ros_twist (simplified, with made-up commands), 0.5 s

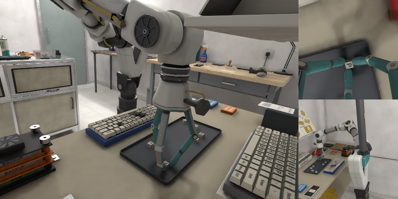R 615 -453 19, 2 0 -100, -72 -70 -1, 16, tips 0 -14 199, 13 8 199, -12 7 200. Base. Camera 802 -766 300, -60 73 -33, 76 65 7

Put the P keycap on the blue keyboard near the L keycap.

twist: {linear: {x: -0.027, y: 0.002, z: 0.071}, angular: {x: -0.02, y: 0.00, z: 0.22}}
gripper: {position: 0.012}
thumb: {thumb_x: 0.000, thumb_y: 0.000, thumb_z: 0.000}
index: {index_x: 0.000, index_y: 0.000, index_z: 0.000}
middle: {middle_x: 0.000, middle_y: 0.000, middle_z: 0.000}
cmd_vel: {linear: {x: 0.000, y: 0.000}, angular: {z: 0.000}}
